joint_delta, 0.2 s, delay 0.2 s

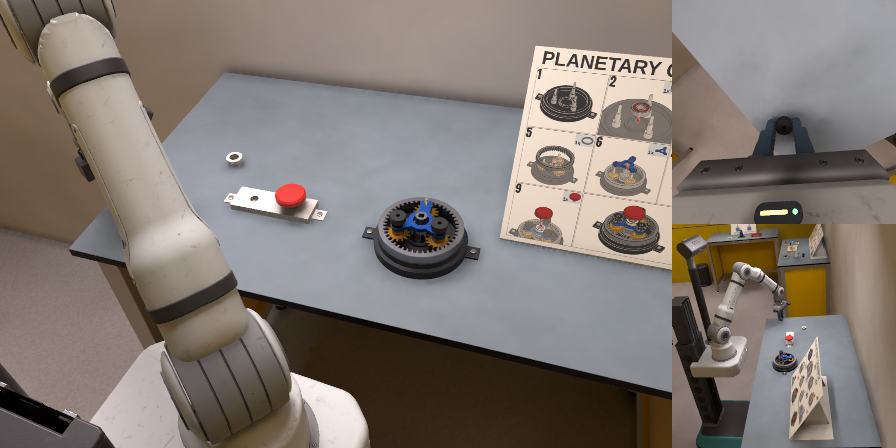R joints -54 34 102 0 44 79, 374 439 22, 0 1 -100, -42 -91 -1, 23. Torso joints 453. Camera -187 -273 710, 64 33 -70, 39 -92 -7

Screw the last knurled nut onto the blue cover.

R520458523499521416489
